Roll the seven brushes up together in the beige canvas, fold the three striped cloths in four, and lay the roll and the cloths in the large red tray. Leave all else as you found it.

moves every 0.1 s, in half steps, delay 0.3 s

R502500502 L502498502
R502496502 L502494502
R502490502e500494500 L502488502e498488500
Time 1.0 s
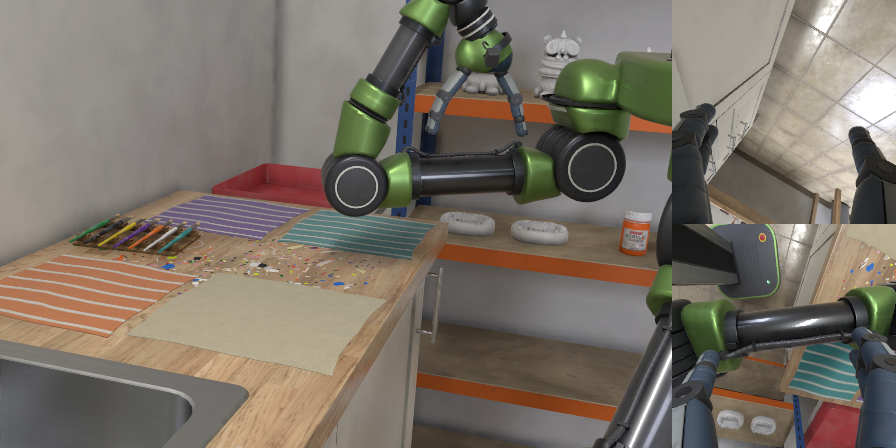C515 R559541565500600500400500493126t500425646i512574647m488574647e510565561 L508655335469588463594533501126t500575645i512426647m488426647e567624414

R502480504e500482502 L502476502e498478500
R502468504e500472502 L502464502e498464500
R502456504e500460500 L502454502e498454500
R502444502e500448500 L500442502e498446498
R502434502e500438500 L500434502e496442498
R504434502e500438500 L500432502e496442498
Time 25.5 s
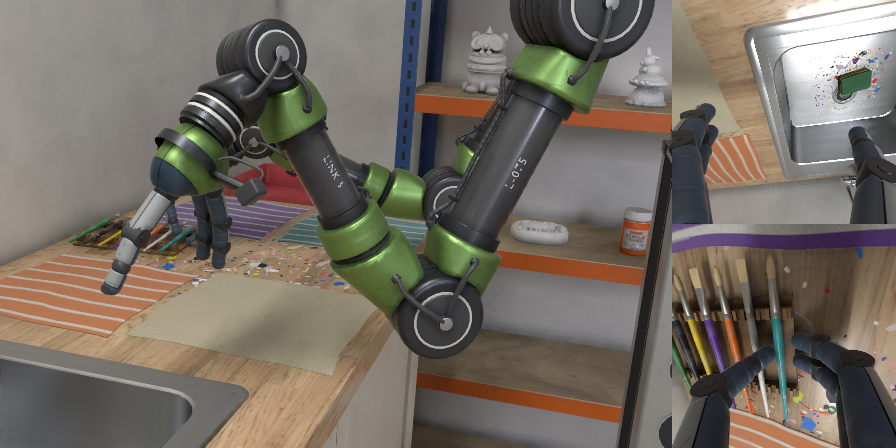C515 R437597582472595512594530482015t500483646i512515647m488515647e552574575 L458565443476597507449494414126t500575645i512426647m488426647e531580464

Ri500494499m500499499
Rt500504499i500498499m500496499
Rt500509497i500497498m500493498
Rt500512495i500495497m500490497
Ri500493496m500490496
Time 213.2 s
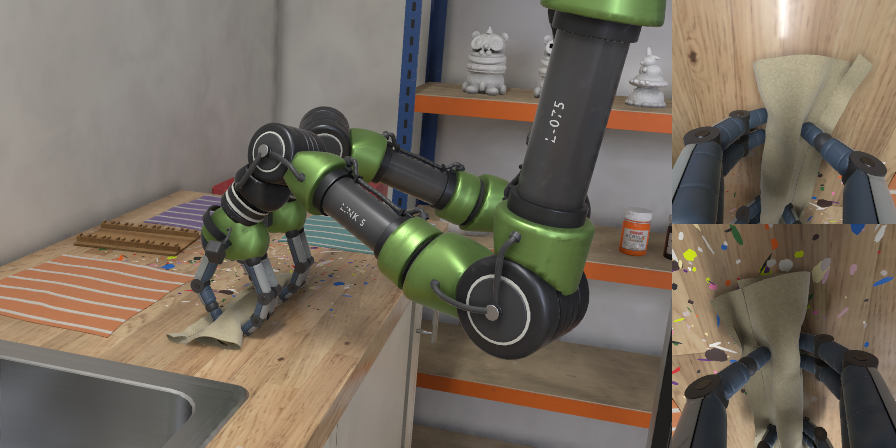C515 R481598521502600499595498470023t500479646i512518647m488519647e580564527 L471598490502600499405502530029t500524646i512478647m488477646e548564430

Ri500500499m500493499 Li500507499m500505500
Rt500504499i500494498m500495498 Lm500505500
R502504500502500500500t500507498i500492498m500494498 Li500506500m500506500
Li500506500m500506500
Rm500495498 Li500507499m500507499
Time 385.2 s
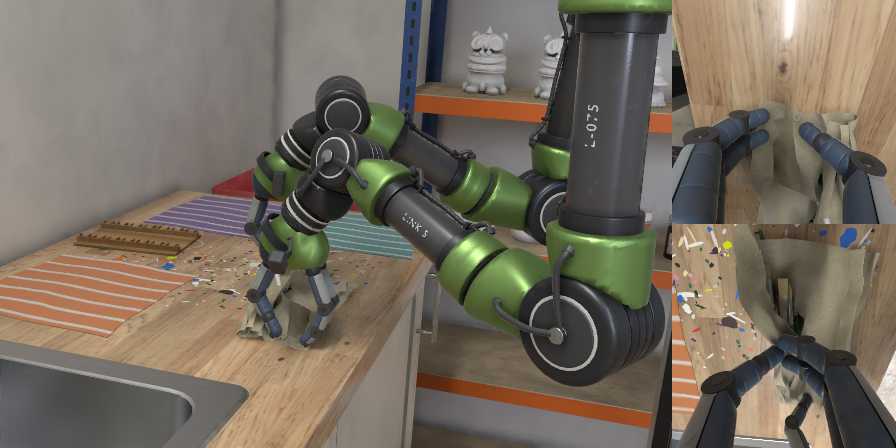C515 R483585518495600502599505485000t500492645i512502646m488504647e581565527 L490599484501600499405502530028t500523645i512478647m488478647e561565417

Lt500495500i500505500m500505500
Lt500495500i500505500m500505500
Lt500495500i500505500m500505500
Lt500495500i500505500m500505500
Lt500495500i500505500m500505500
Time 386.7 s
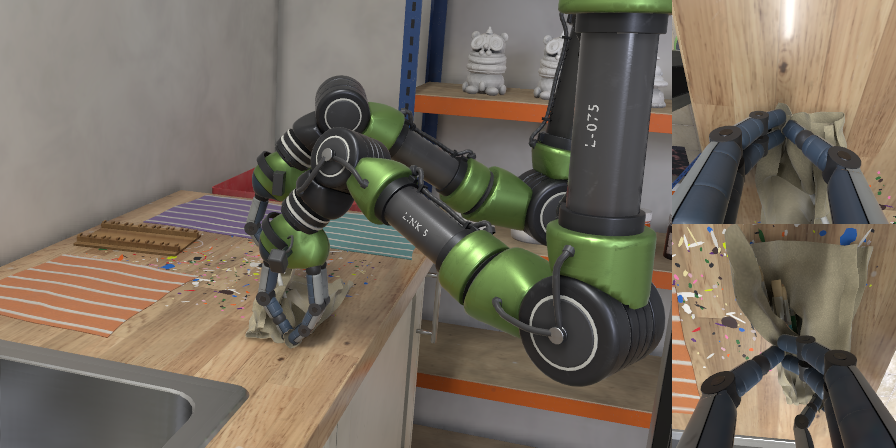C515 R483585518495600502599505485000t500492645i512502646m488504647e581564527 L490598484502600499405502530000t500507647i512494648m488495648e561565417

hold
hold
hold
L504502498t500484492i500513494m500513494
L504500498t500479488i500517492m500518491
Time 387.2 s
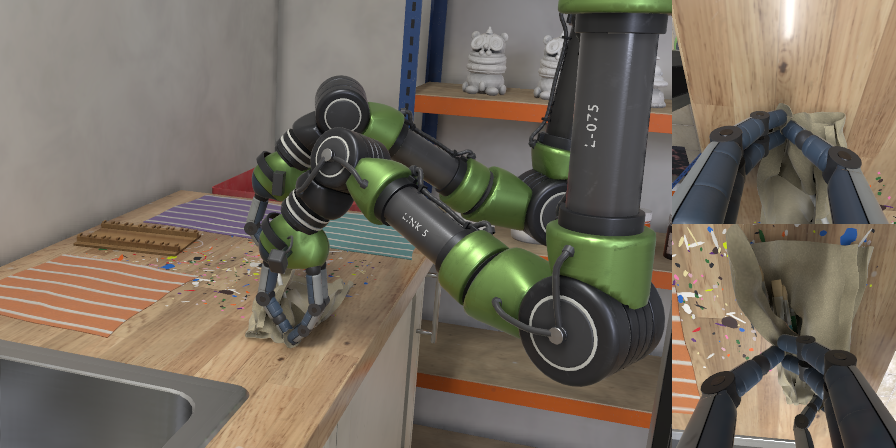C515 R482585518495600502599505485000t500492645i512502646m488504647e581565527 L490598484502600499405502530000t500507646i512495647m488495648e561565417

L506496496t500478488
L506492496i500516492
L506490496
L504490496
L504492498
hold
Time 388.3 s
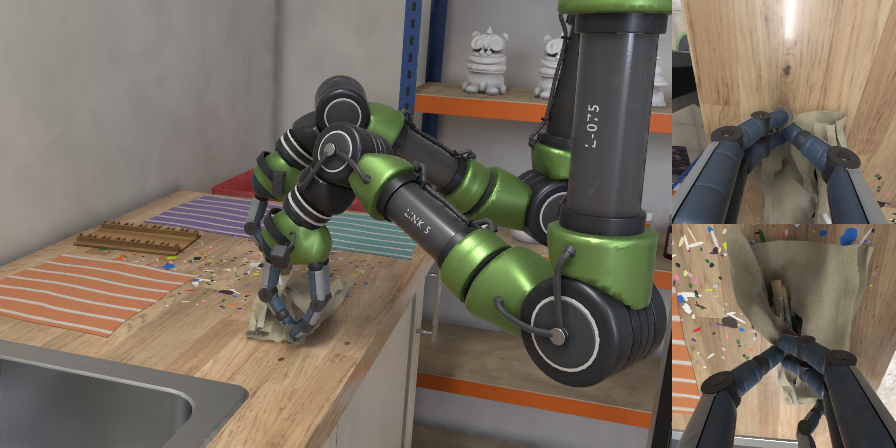C515 R482585518495600502599505485000t500492645i512502646m488504647e581565527 L490597483502600499405502530000t500505646i512496647m488497647e561565417

hold
hold
hold
hold
hold
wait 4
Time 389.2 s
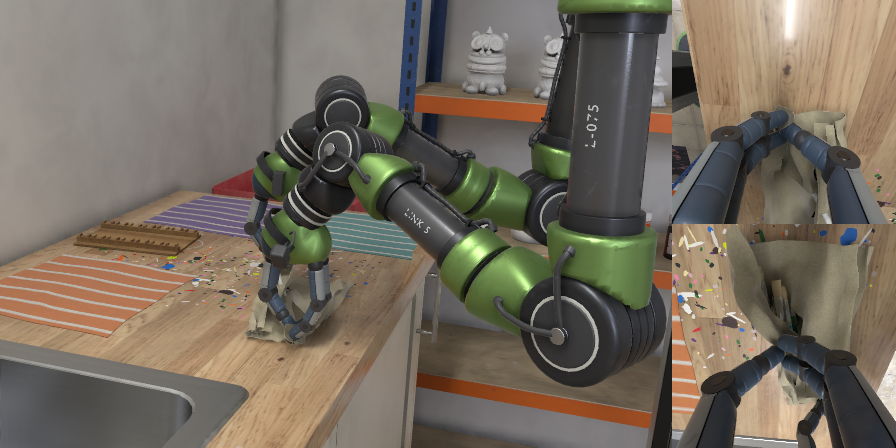C515 R482585518495600502599505485000t500492645i512502646m488504647e581565527 L490597483502600499405502530000t500505646i512496647m488497647e561565417

hold
hold
hold
hold
hold
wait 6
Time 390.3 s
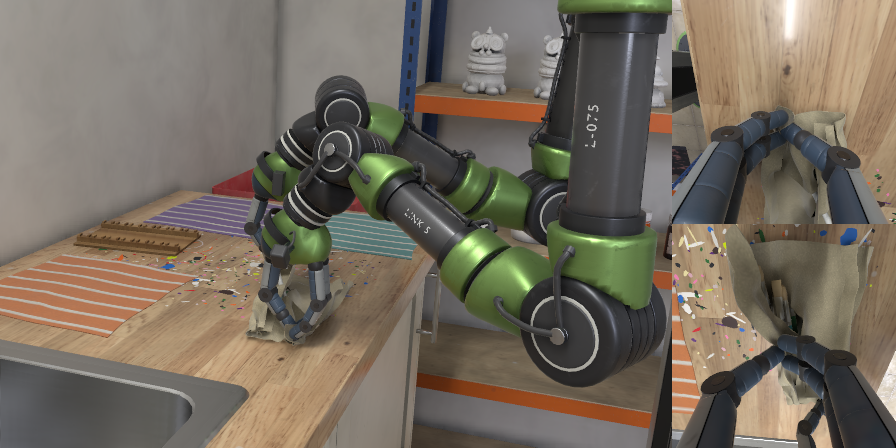C515 R482585518495600502599505485000t500492645i512502646m488504647e581565527 L490597483502600499405502530000t500505646i512496647m488497647e561565417

hold
hold
hold
hold
hold
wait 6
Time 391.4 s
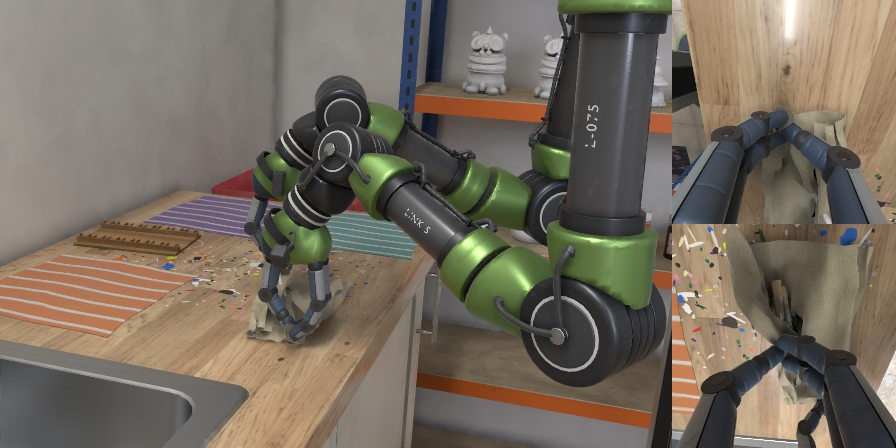C515 R482585518495600502599505485000t500492645i512502646m488504647e581565527 L490597483502600499405502530000t500505646i512496647m488497647e561565417

hold
hold
hold
hold
hold
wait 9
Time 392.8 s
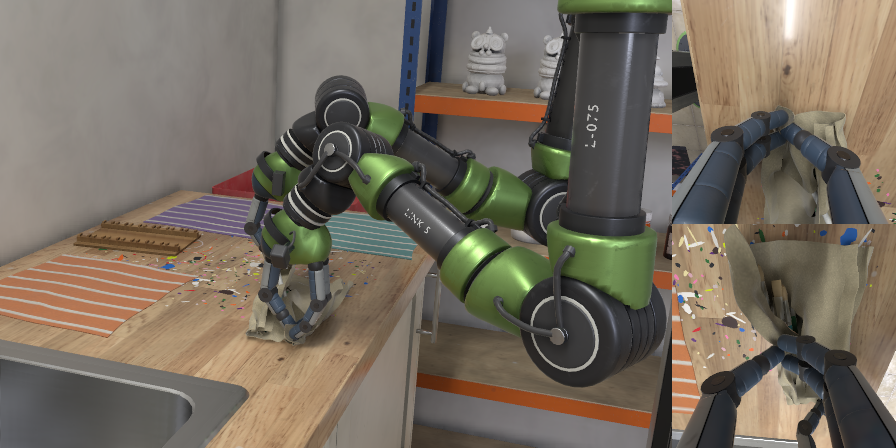C515 R482585518495600502599505485000t500492645i512502646m488504647e581565527 L490597483502600499405502530000t500505646i512496647m488497647e561565417

hold
hold
hold
hold
hold
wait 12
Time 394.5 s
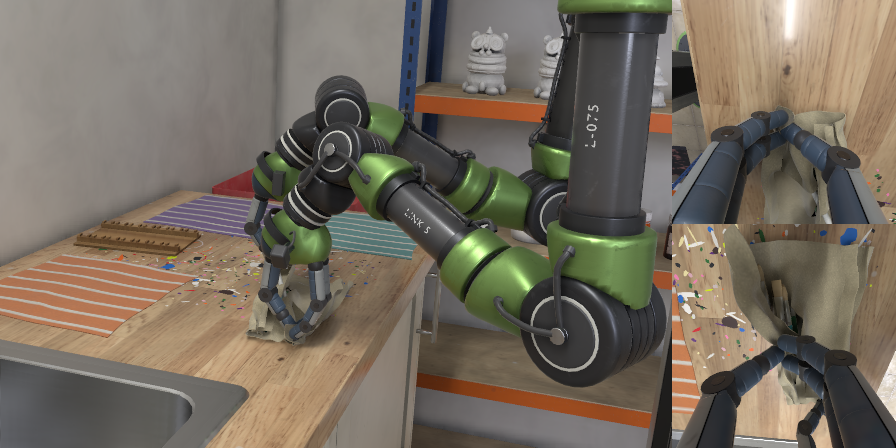C515 R482585518495600502599505485000t500492645i512502646m488504647e581565527 L490597483502600499405502530000t500505646i512496647m488497647e561565417

hold
R500500500 L504500496
R498502500498502500500 L505500492
R494504502 L507498485
R492504503500502498500 L509498483
R492506503500502498500 L511498481
R492506503 L511498481
R492506503 L511500481
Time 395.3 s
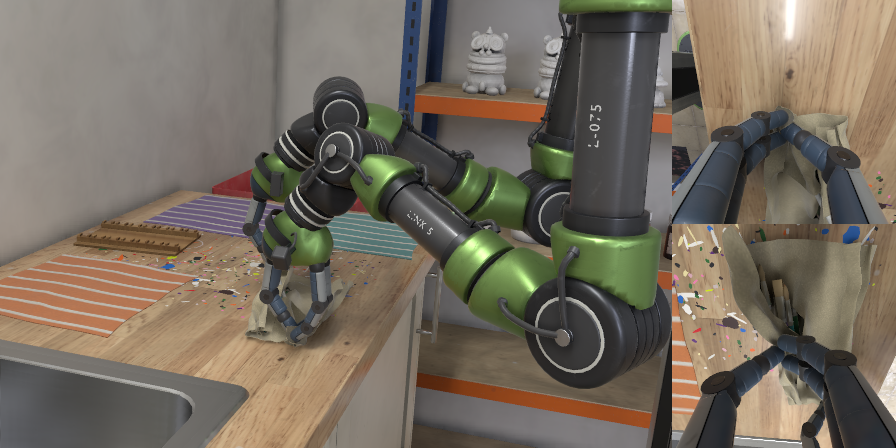C515 R482586518495600501599505484000t500492645i512502646m488504647e581564527 L491597482502600499405502530000t500505646i512496647m488497647e562564416

R492504503500502500500 L511500481
R492504503500504498500 L509500481
R494502502 L509498485t500480489
R496502502 L505498490i500516492
hold
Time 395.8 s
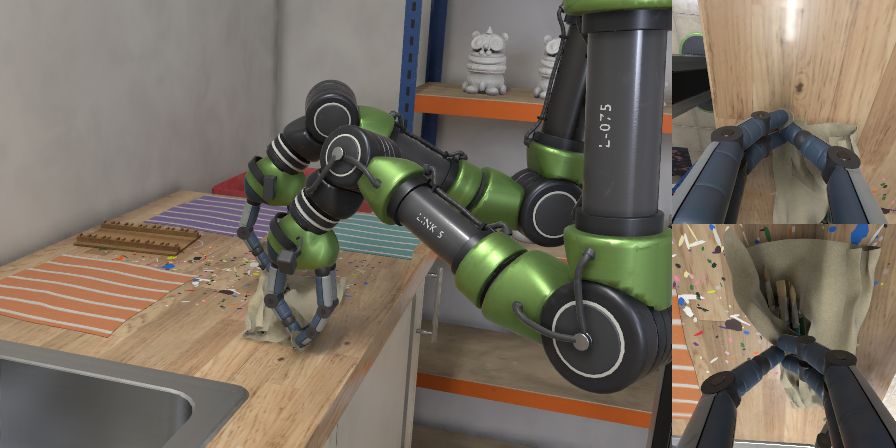C515 R480587519497600501598504483000t500492645i512502646m488504647e579564527 L493597478502600499405502530000t500505646i512496647m488497647e565564413

hold
hold
hold
hold
hold
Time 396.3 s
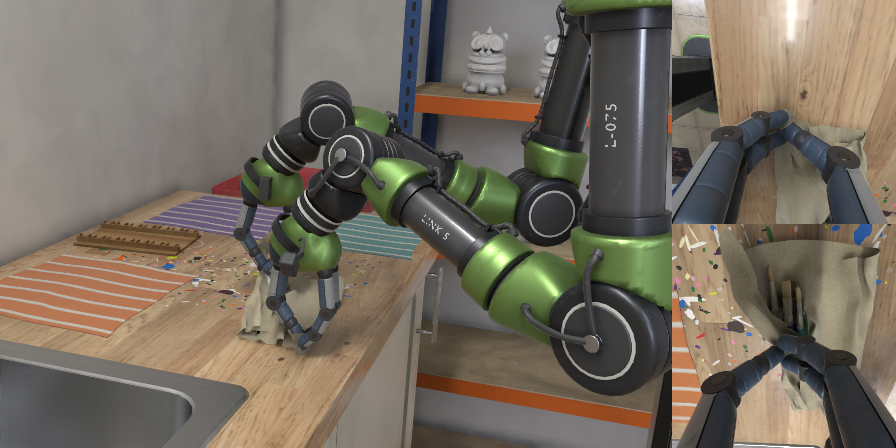C515 R479588519497600501598503482000t500492645i512502646m488504647e577564526 L493597476502600499405502530000t500505646i512496647m488497647e567564411

hold
L504500496
R500500500 L505500492
R496500500 L507500487
R494502502 L507498485
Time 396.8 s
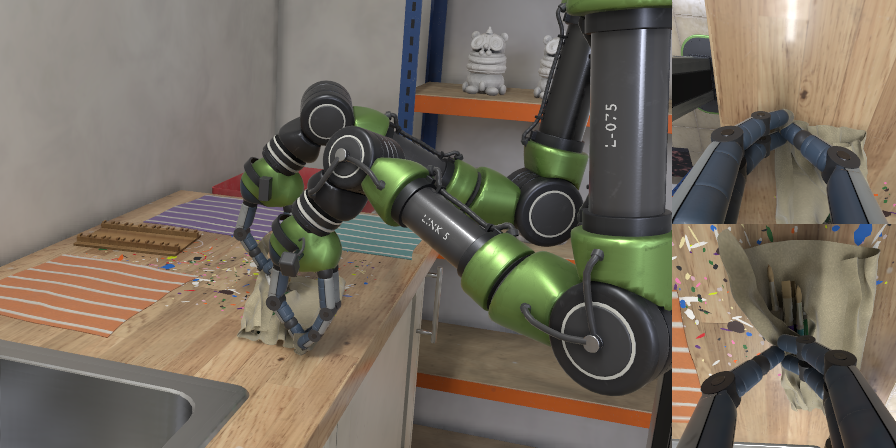C515 R479588519497600501598503482000t500492645i512502646m488504647e577564526 L493597476502600499405502530000t500505646i512496647m488497647e567564411

R494502502500502500500 L509498485
R494502502 L509498485
L509500483
R496500502 L509500483
R494500502500502502500 L509500483
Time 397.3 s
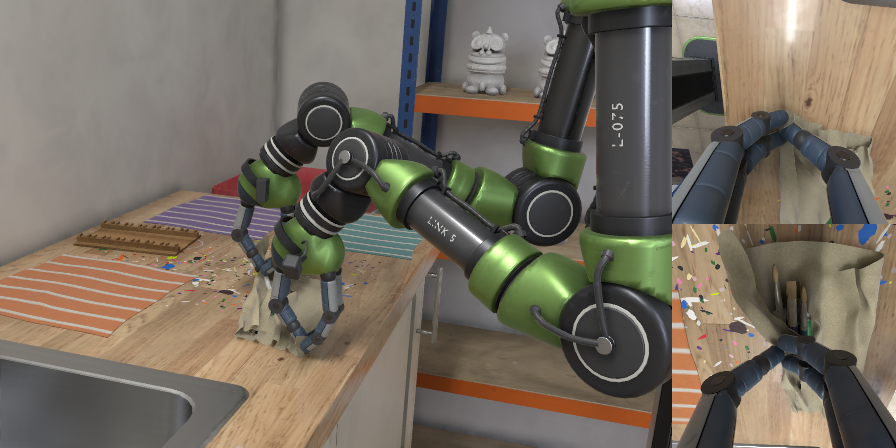C515 R478588520498600501598503481000t500492645i512502646m488504647e576564526 L495597474502600499405502530000t500505646i512496647m488497647e569563410

R494500502 L509498483
R494502500 L507498485
L507498487
R498500500 L505500492
hold
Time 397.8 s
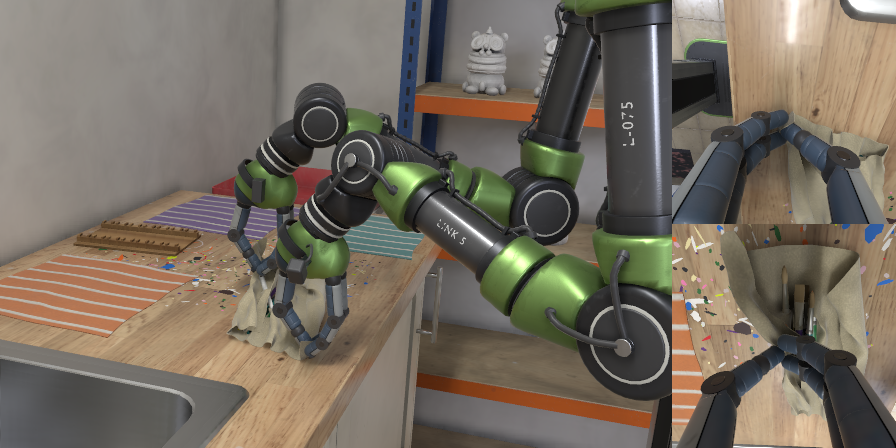C515 R476589520497600501598503480000t500492645i512502646m488504647e575564526 L496597471502600499405502530000t500505646i512496647m488497647e571562408

hold
hold
hold
hold
hold
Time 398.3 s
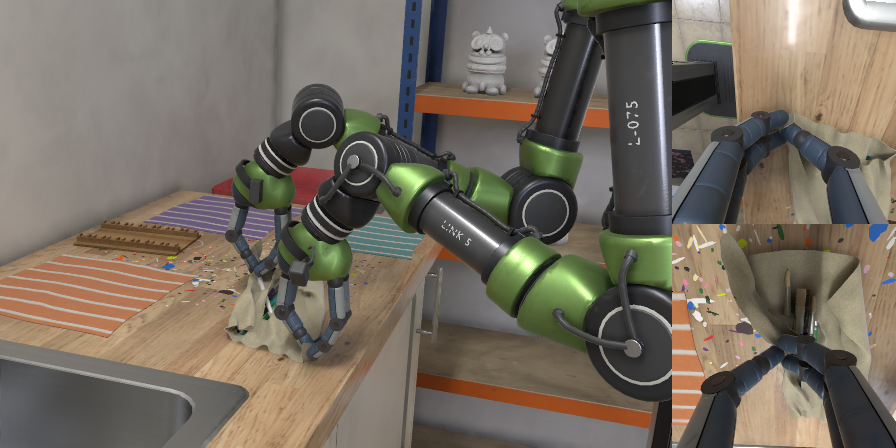C515 R476589520497600501598503480000t500492645i512502646m488504647e575564526 L497597469502600499405502530000t500505646i512496647m488497647e573562407

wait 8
R498498502 L504498498
R494498504 L504498494
R490498507 L505498492
R490500507 L507500491
R488500507 L507500491
R490500505 L507500491
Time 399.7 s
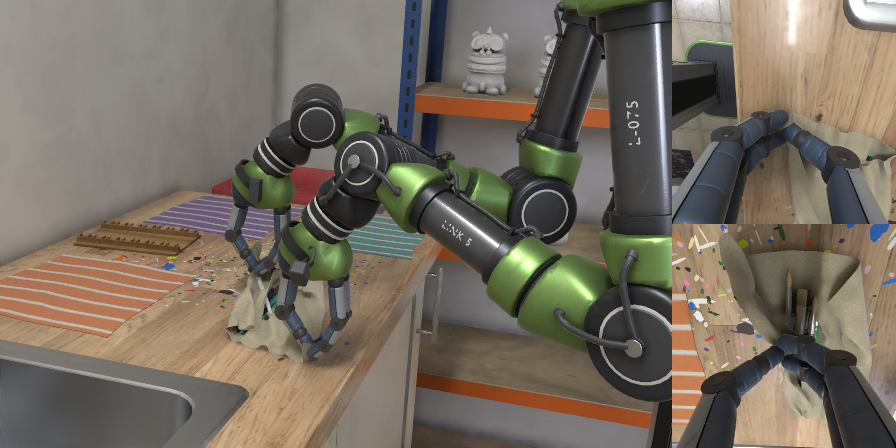C515 R475589520497600501598503480000t500492645i512502646m488504647e574564526 L497597469502600499405502530000t500505646i512496647m488497647e573562406

R492498505
Rt500510495i500493496m500490495
Rt500506497i500496498m500494497
R502498500t500504498i500497499m500495498 L502498500
hold
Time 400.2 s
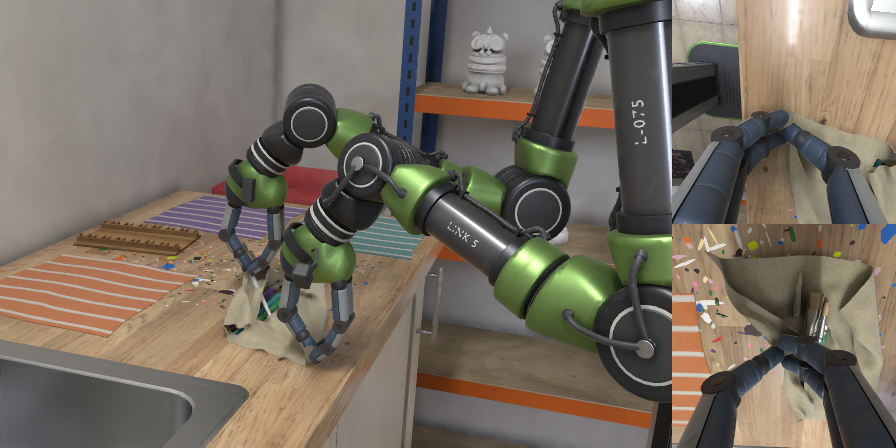C515 R473589522497600501598503480000t500492645i512502646m488504647e572563526 L498597467502600499405502530000t500505646i512496647m488497647e575561405

hold
Rt500505498
Rt500506497i500496498m500494497
Rt500507497i500495498m500493497
Rt500508497
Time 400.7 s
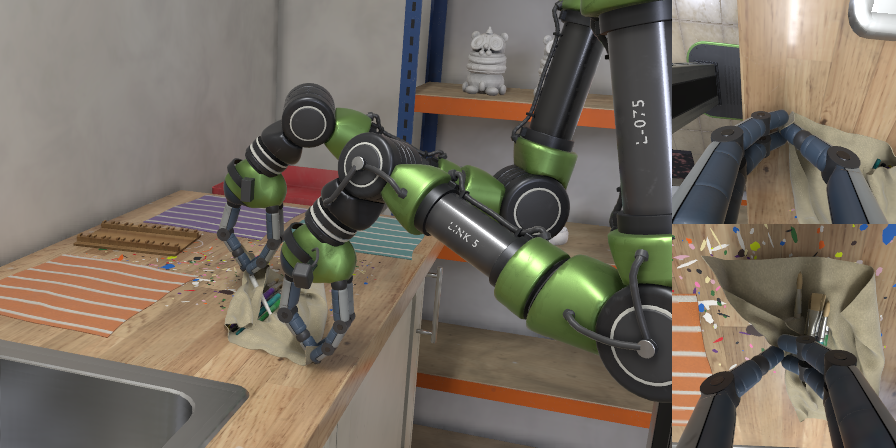C515 R473589522497600501598503480000t500491645i512503646m488504647e572563526 L498597467502600499405502530000t500505646i512496647m488497647e575561405

Rt500505499i500497499m500495498
hold
Rt500505498
Rt500506497i500496498m500494497
Rt500507497i500495498m500493497
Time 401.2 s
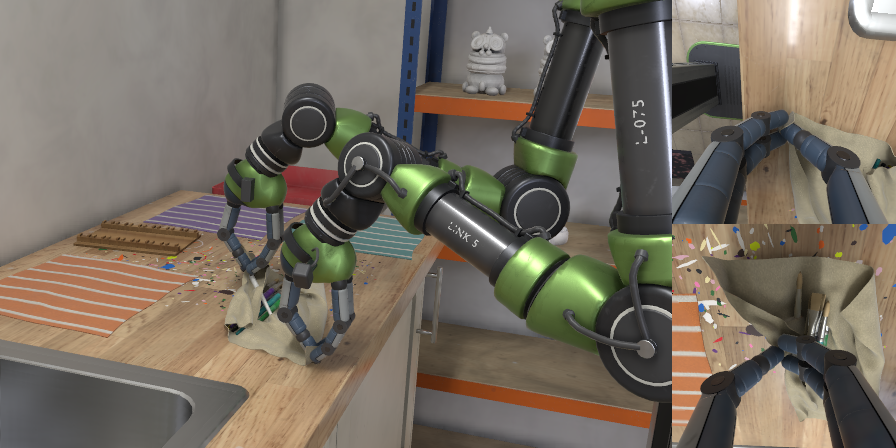C515 R473589522497600501598503480000t500491645i512503646m488504647e572563526 L498597467502600499405502530000t500505646i512496647m488497647e575561405

Rt500508497m500492497
Rt500508496i500494497m500492496
Rt500509496i500493497m500491496
Rt500510495
Rt500506497i500495498m500493497
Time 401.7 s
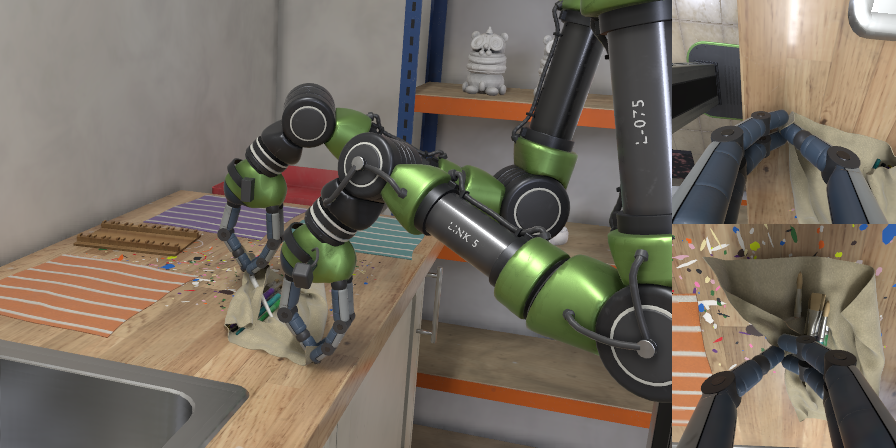C515 R473589522497600501598503480000t500492645i512503646m488504647e572563526 L498597467502600499405502530000t500505646i512496647m488497647e575561405

Rt500505498i500497499m500495498
hold
Rm500494498
Rt500507497i500495498m500494497
Rm500493497
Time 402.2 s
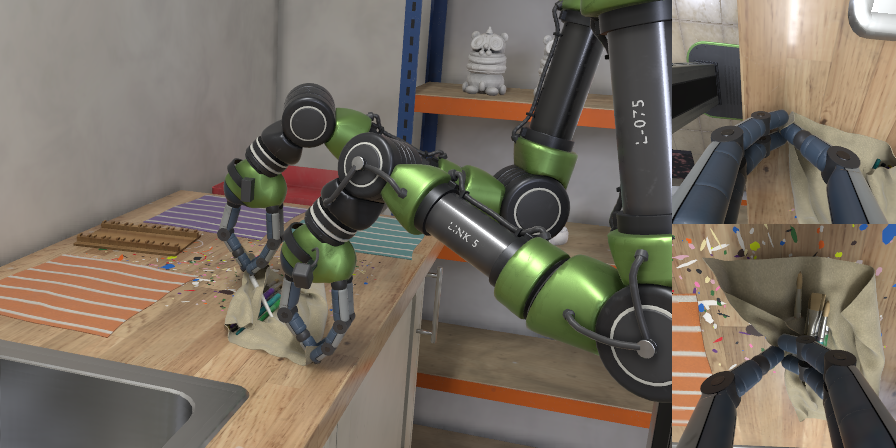C515 R473589522497600501598503480000t500491645i512503646m488504647e572563526 L498597467502600499405502530000t500505646i512496647m488497647e575561405

Rt500508496i500494497m500492496
Rt500509496
hold
Rt500505498i500497499m500495498
hold
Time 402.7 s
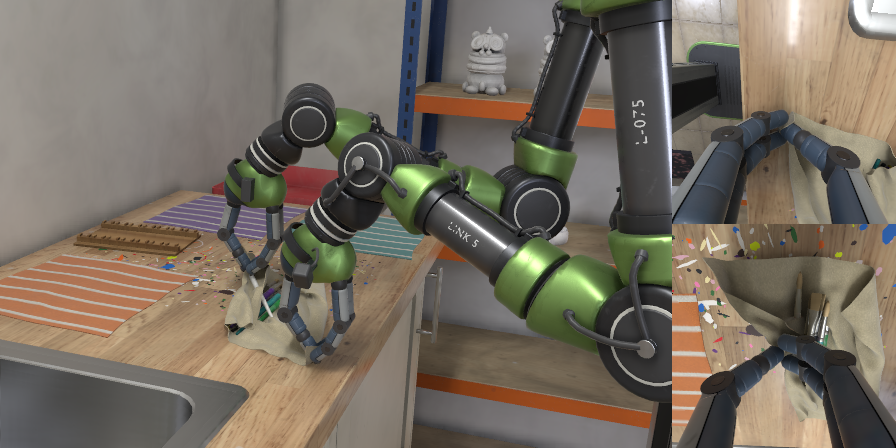C515 R473589522497600501598503480000t500491645i512503646m488504647e572563526 L498597467502600499405502530000t500505646i512496647m488497647e575561405

hold
Rt500506497i500496498m500494497
Rt500507497i500495498m500493497
Rt500508497
Rt500509496i500494497m500492496
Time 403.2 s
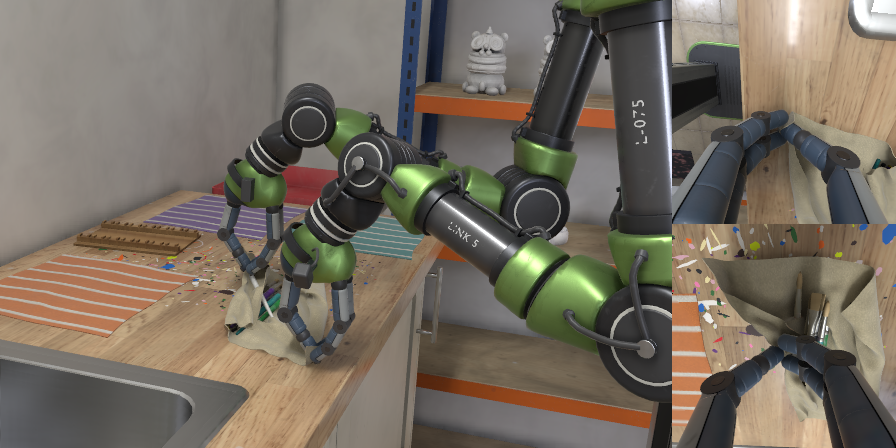C515 R473589522497600501598503480000t500491645i512503646m488504647e572563526 L498597467502600499405502530000t500505646i512496647m488497647e575561405

hold
Rt500508497i500495498m500493497
Rt500505498i500497499m500495498
hold
Rt500506498
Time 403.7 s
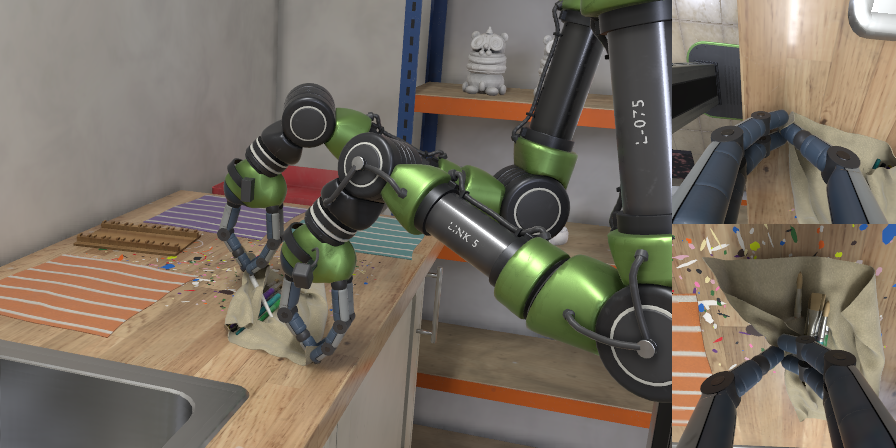C515 R473589522497600501598503480000t500491645i512502646m488504647e572563526 L498597467502600499405502530000t500505646i512496647m488497647e575561405

Ri500496498m500494497
Rt500507497i500495498m500493497
Rt500508496i500494497m500492496
Rt500509496
Rt500510496i500493497m500491496
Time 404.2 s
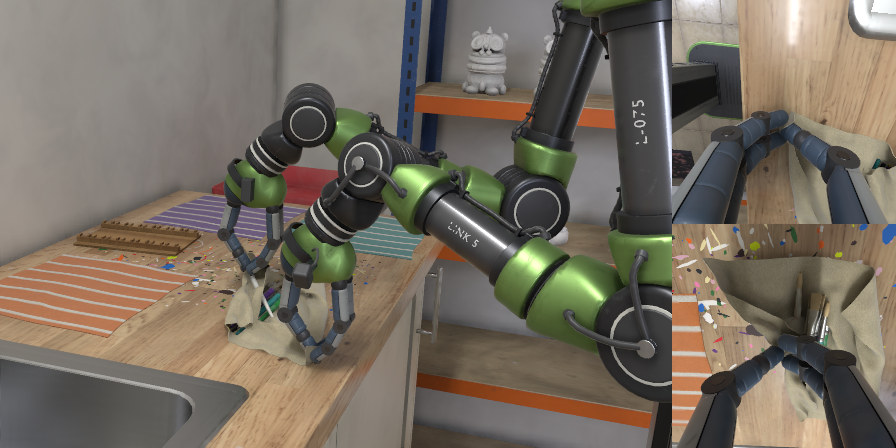C515 R473589522497600501598503480000t500491645i512503646m488504647e572563526 L498597467502600499405502530000t500505646i512496647m488497647e575561405

Rt500507497i500495498m500493497
Rt500505498i500497499m500495498
hold
Ri500496498m500494498
Rt500506497m500493497
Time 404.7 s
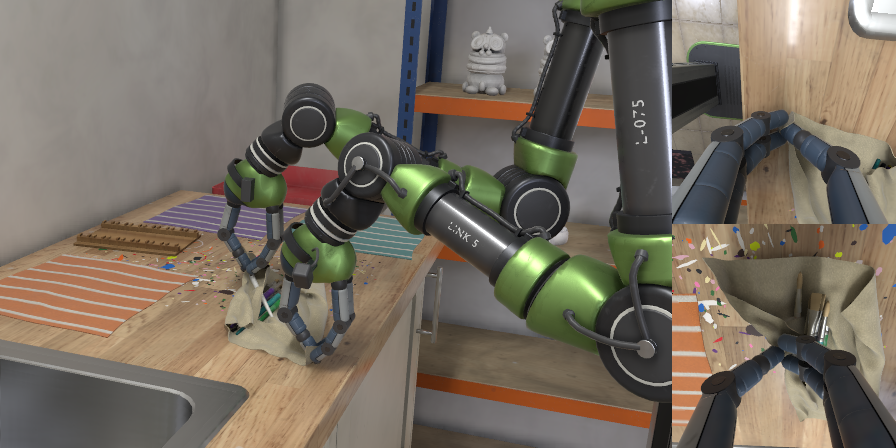C515 R473589522497600501598503480000t500492645i512503646m488504647e572563526 L498597467502600499405502530000t500505646i512496647m488497647e575561405

Rt500507497i500495498
Rt500508496i500494497m500492496
Rt500509496
Rt500507497i500495498m500493497
Rt500505498i500497499m500495498
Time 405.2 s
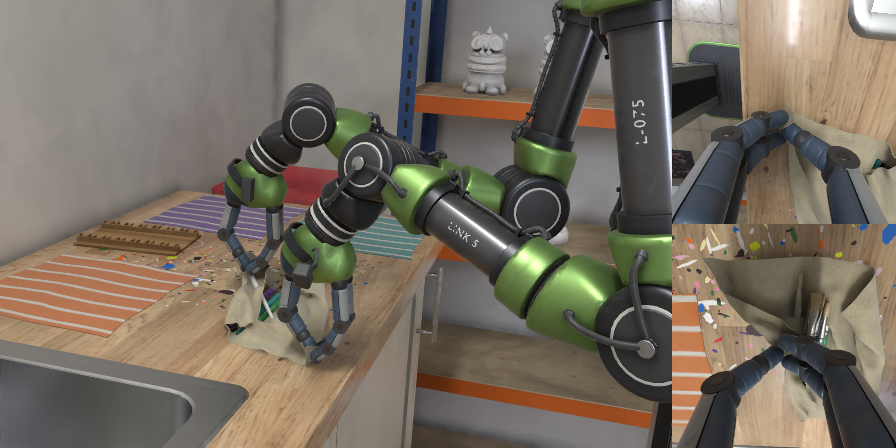C515 R473589522497600501598503480000t500491645i512503646m488504647e572563526 L498597467502600499405502530000t500505646i512496647m488497647e575561405

hold
hold
Rt500506498i500496498m500494497
Rt500507497i500495498m500493497
Rt500508497
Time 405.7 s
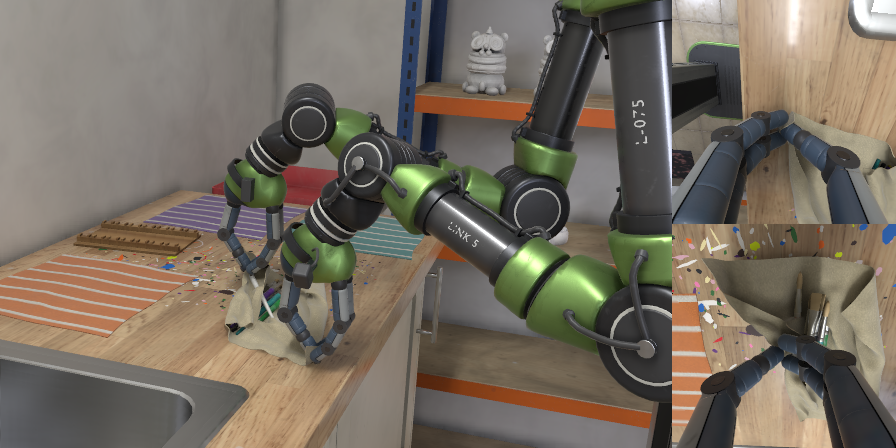C515 R473589522497600501598503480000t500491645i512503646m488504647e572563526 L498597467502600499405502530000t500505646i512496647m488497647e575561405

Rt500509496i500494497m500492496
Ri500493497m500491496
hold
Rt500506497i500496498m500494497
Rt500505498i500497499m500495498
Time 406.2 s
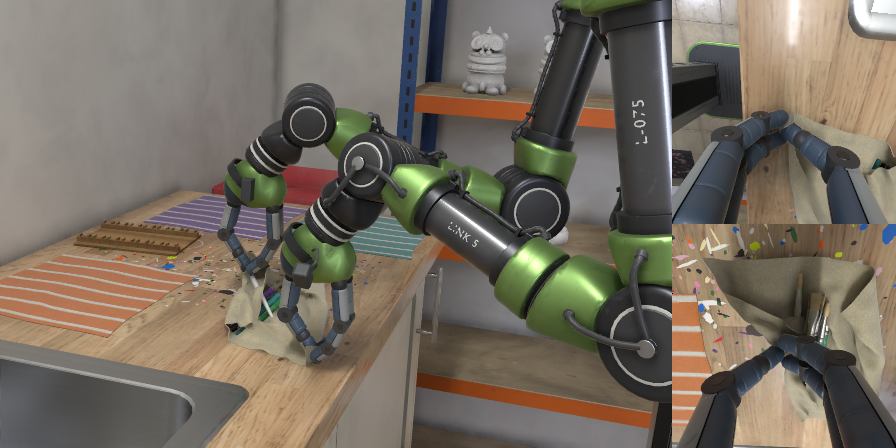C515 R473589522497600501598503480000t500492645i512503646m488504647e572563526 L498597467502600499405502530000t500505646i512496647m488497647e575561405

hold
Rt500506498i500496498m500494497
Rt500507497
Ri500495498m500493497
Rt500508496i500494497m500492496
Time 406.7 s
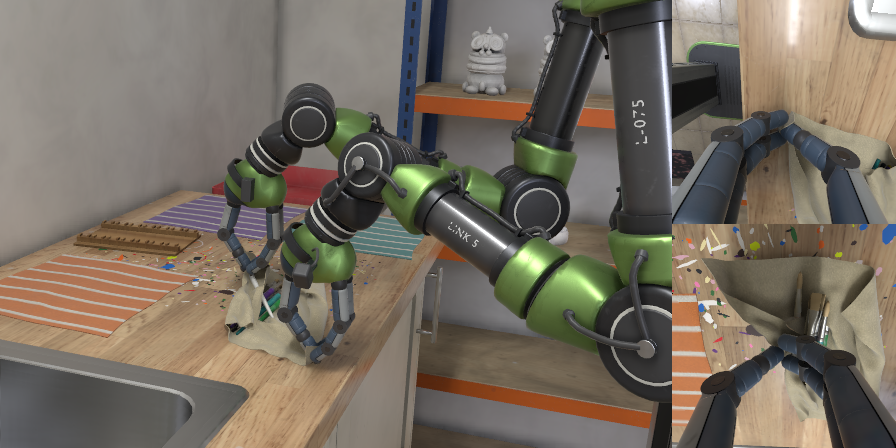C515 R473589522497600501598503480000t500491645i512503646m488504647e572563526 L498597467502600499405502530000t500504646i512496647m488497647e575561405

Rt500507497i500495498m500493497
Rt500505498i500497498m500495498
hold
hold
Rt500506498i500496499m500494498
